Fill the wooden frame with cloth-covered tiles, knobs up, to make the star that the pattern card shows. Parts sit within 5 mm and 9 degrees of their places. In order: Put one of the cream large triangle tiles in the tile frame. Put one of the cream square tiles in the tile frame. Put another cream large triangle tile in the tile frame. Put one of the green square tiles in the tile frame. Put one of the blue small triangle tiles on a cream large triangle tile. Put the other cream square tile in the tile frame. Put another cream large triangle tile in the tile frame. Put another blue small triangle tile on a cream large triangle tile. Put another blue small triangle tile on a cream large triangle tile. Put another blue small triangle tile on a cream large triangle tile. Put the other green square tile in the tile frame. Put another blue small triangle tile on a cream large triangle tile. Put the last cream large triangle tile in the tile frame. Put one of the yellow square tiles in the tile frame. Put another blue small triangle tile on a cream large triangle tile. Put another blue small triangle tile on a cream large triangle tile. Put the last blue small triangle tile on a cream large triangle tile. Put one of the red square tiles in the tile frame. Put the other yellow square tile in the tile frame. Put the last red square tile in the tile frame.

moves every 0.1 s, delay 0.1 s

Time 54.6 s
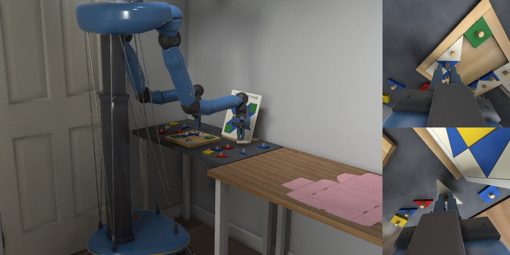C515 R568695897501600500599499511011e498638858 L508693948500600500475500403021e429638932

R477496507500518501500 L484500529500495501500
R477500507500519500500 L485500530500495501500
R478500507500519500500 L485500529500495500500
R477500507500518501500 L484500529500495500500
R477500507501518500500 L484500529500496500500
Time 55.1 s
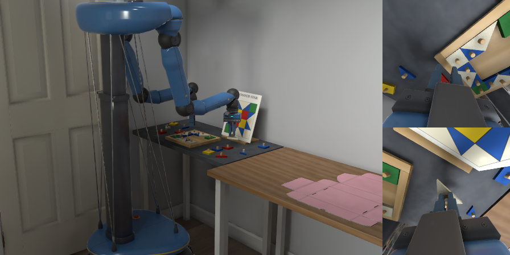C515 R556691901500600500597499475011e490640856 L500693964500600500484500401026e425639935

R477500507501519500500 L484500529500495500500
R477500507500519500500 L484500529501495500500
R477500507500518501500 L485500530501495500500
R478500507500518501500 L485499530500495500500
R478500507500518500500 L485499529500495501500
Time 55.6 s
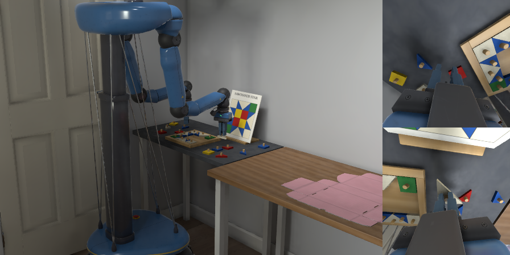C515 R543691905500600500582500443011e483641853 L491693980500600500493500400026e423639938

R477500507500519500500 L484500529501495501500
R477500507500519500500 L484500529501495500500
R477499507501518500500 L485499529500495500500
R477500507501518501500 L485499530500496500500
R478500507500519501500 L485500530501496500500
